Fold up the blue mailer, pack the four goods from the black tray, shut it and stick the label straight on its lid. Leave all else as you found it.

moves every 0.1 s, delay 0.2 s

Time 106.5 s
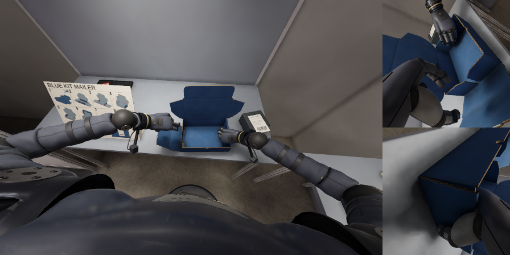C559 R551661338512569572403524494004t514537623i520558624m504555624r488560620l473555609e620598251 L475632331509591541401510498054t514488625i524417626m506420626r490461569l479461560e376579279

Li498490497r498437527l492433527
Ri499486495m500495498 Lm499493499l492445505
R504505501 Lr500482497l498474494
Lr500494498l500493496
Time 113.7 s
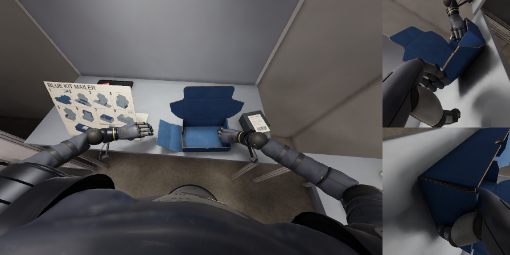C559 R552661338512569572403523494004t514537624i520558625m504555624r488560620l472554609e620598252 L443650332545579541413550500046t515484625i521423625m504423626r487422621l472420609e372584252

L522500501500499498500
L524497501500499498500
L526494501500500498500
L528493501500500497500
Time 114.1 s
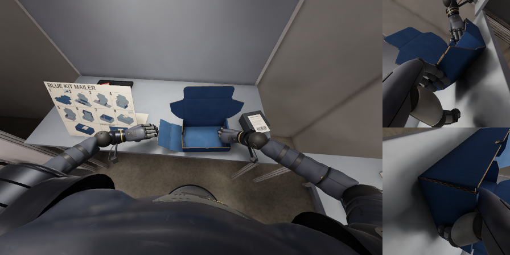C559 R552661338512569572403523494004t514537624i520557625m504555624r488560620l472554609e620598252 L453653332547578541415552499046t515484625i521423625m504423626r487422621l472420609e378595250

L529492501500500496500
L529491501500500496500
L530490501500500496500m500499499e506508508
L533488501500500494500e508510509
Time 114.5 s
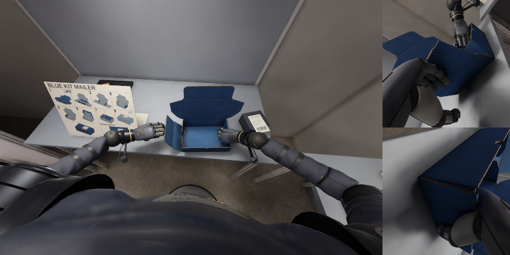C559 R551661338512569572403523494004t514537624i520557625m504555624r488560620l472554609e620598252 L463650332551575541417556499046t515484625i521423625m504423626r487422621l472420609e380598252

L535490501499501494500
L537494502497502495500
L534498502497503496500
L528501502497503498500i500498501m500500501
